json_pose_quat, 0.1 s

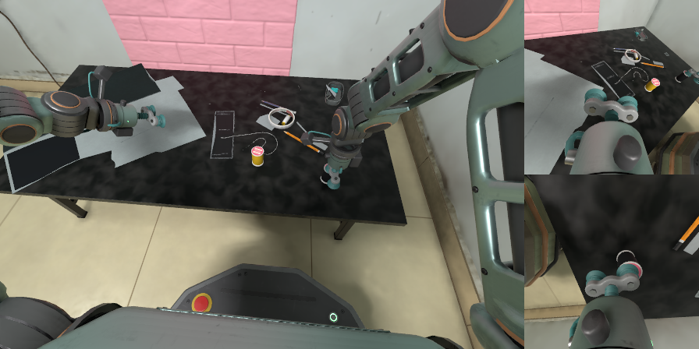R 495 -149 53, -6 0 -100, 100 7 -6, 0. L 561 311 170, 61 -56 -56, -67 -74 2, 40. Camera 120 6 611, 55 5 -84, 9 -100 0
{"right": {"position": [0.495, -0.149, 0.053], "rotation": [0.019, -0.680, -0.733, 0.020], "gripper": 0.000}, "left": {"position": [0.561, 0.311, 0.170], "rotation": [0.176, 0.825, -0.312, 0.438], "gripper": 0.040}}

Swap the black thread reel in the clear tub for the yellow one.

{"right": {"position": [0.494, -0.149, 0.053], "rotation": [0.020, -0.680, -0.733, 0.022], "gripper": 0.040}}
